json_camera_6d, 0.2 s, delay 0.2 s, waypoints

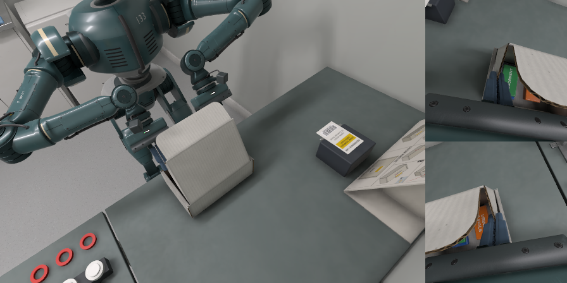R -129 65 680, 46 86 22, -82 50 -27, 2. L 42 -47 748, 48 85 21, -78 52 -33, 2. Base. Camera 701, -11 -63 -77
{"right": {"position": [-0.129, 0.065, 0.680], "rotation": [0.341, 0.054, -0.939, -0.822, 0.502, -0.269], "gripper": 0.002}, "left": {"position": [0.042, -0.047, 0.748], "rotation": [0.396, 0.009, -0.918, -0.784, 0.525, -0.333], "gripper": 0.002}, "base": [0.000, 0.000, 0.000]}

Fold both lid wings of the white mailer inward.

{"right": {"position": [-0.138, 0.075, 0.710], "rotation": [0.227, -0.157, -0.961, -0.820, 0.502, -0.276], "gripper": 0.000}, "left": {"position": [0.035, -0.042, 0.778], "rotation": [0.278, -0.192, -0.941, -0.790, 0.512, -0.337], "gripper": 0.000}, "base": [0.001, 0.000, 0.000]}
